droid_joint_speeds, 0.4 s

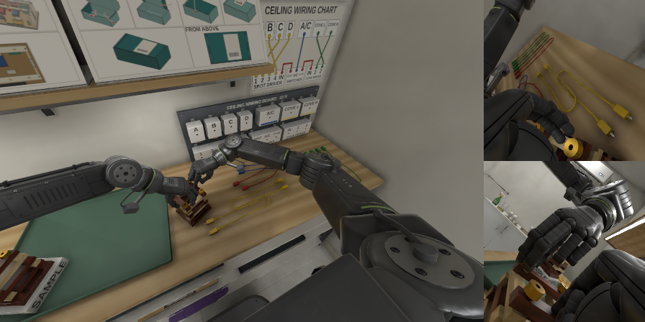R joints 61 34 -71 74 141 -65 -88, 507 -33 116, -12 59 -80, -17 78 60, 0, tips 17 37 67, 14 41 105, 5 37 62, -9 33 56, -18 32 50. L joints 95 35 -106 104 113 -44 -38, 446 14 123, 0 0 -100, 9 100 1, 30, tips 12 -18 104, 20 -60 105, 5 -60 105, -8 -34 55, -18 -32 50. Torso joints 717. Base. Head -25 44. Camera 123 -34 571, 65 -30 -69, -42 -91 0

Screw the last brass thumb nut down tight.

[0.01, 0.01, 0.00, 0.01, 0.00, 0.00, 0.01, 1.00, 0.000, 0.000, 0.000, 0.000, 0.000, 0.000, 0.000, 0.000, 0.000, 0.000, 0.000, 0.000, 0.000, 0.000, 0.000, 0.33, -0.01, -0.39, 0.30, -0.63, 0.45, 1.28, 0.63, 0.000, 0.000, 0.000, 0.000, 0.000, 0.000, 0.000, 0.000, 0.000, 0.000, 0.000, 0.000, 0.000, 0.000, 0.000, -0.005, 0.000, 0.000, 0.000, 0.00, 0.00]
